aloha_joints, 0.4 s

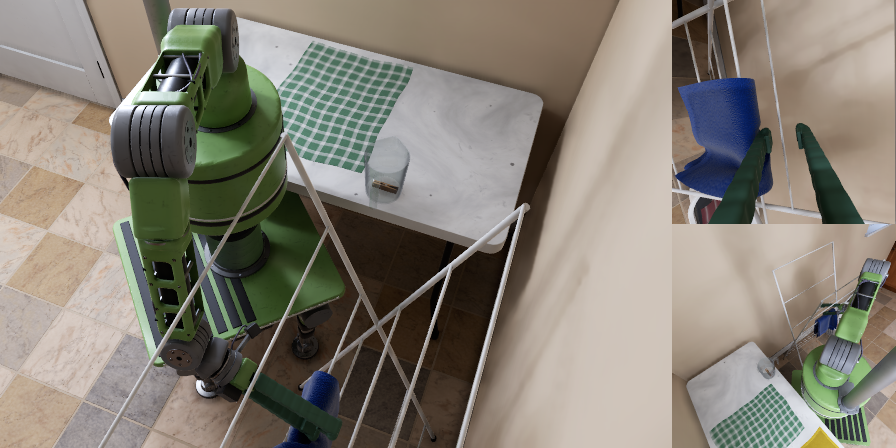R joints 114 66 96 97 49 113, 26 -690 138, 57 -57 -59, 42 -42 81, 50. Torso joints 99. Camera -103 -1035 1355, 24 52 -82, 92 -40 1
[1.990, 1.151, 1.670, 1.692, 0.863, 1.967, 0.35, 0.099]

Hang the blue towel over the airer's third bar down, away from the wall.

[2.010, 1.153, 1.681, 1.713, 0.934, 1.934, 0.36, 0.099]
